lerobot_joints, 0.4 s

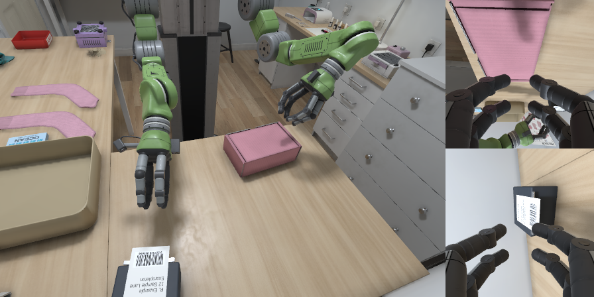R joints 1 -3 27 79 -5 -47 -150, 705 -255 149, 88 -20 -42, -41 9 -91, 30, tips 18 -23 147, 18 23 147, -18 23 147, -18 -22 147. L joints 15 8 33 79 112 -158 -100, 536 158 176, 9 -61 -79, 99 11 3, 22, tips 19 19 146, 18 -19 147, -18 -19 146, -18 19 147. Torso joints 740. Base. Camera 973 -226 566, -65 27 -71, 31 95 8
{"right_j1.pos": 0.8, "right_j2.pos": -2.7, "right_j3.pos": 27.4, "right_j4.pos": 78.9, "right_j5.pos": -4.7, "right_j6.pos": -46.6, "right_j7.pos": -150.1, "right_grip.pos": 24, "right_thumb_x.pos": 18.0, "right_thumb_y.pos": -23.1, "right_thumb_z.pos": 146.7, "right_index_x.pos": 18.4, "right_index_y.pos": 22.7, "right_index_z.pos": 146.7, "right_middle_x.pos": -18.4, "right_middle_y.pos": 22.8, "right_middle_z.pos": 146.7, "right_ring_x.pos": -18.4, "right_ring_y.pos": -22.5, "right_ring_z.pos": 146.6, "left_j1.pos": 15.0, "left_j2.pos": 8.0, "left_j3.pos": 33.0, "left_j4.pos": 78.6, "left_j5.pos": 111.6, "left_j6.pos": -157.7, "left_j7.pos": -99.7, "left_grip.pos": 18, "left_thumb_x.pos": 19.0, "left_thumb_y.pos": 19.0, "left_thumb_z.pos": 146.4, "left_index_x.pos": 18.4, "left_index_y.pos": -19.2, "left_index_z.pos": 146.9, "left_middle_x.pos": -18.4, "left_middle_y.pos": -18.8, "left_middle_z.pos": 146.4, "left_ring_x.pos": -18.4, "left_ring_y.pos": 19.0, "left_ring_z.pos": 146.7, "t1.pos": 740.3, "forward.pos": 0.0, "left.pos": 0.0, "turn_left.pos": 0.0}

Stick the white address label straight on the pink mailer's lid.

{"right_j1.pos": 1.4, "right_j2.pos": -0.2, "right_j3.pos": 24.9, "right_j4.pos": 75.2, "right_j5.pos": -6.4, "right_j6.pos": -42.3, "right_j7.pos": -150.5, "right_grip.pos": 16, "right_thumb_x.pos": 18.0, "right_thumb_y.pos": -17.9, "right_thumb_z.pos": 146.7, "right_index_x.pos": 18.4, "right_index_y.pos": 17.5, "right_index_z.pos": 146.8, "right_middle_x.pos": -18.4, "right_middle_y.pos": 17.7, "right_middle_z.pos": 146.8, "right_ring_x.pos": -18.4, "right_ring_y.pos": -17.3, "right_ring_z.pos": 146.6, "left_j1.pos": 14.9, "left_j2.pos": 8.2, "left_j3.pos": 32.8, "left_j4.pos": 78.5, "left_j5.pos": 111.5, "left_j6.pos": -157.6, "left_j7.pos": -99.8, "left_grip.pos": 18, "left_thumb_x.pos": 19.0, "left_thumb_y.pos": 19.0, "left_thumb_z.pos": 146.3, "left_index_x.pos": 18.4, "left_index_y.pos": -19.1, "left_index_z.pos": 146.9, "left_middle_x.pos": -18.4, "left_middle_y.pos": -19.8, "left_middle_z.pos": 145.9, "left_ring_x.pos": -18.4, "left_ring_y.pos": 18.4, "left_ring_z.pos": 146.9, "t1.pos": 740.3, "forward.pos": -0.1, "left.pos": 0.4, "turn_left.pos": 0.0}
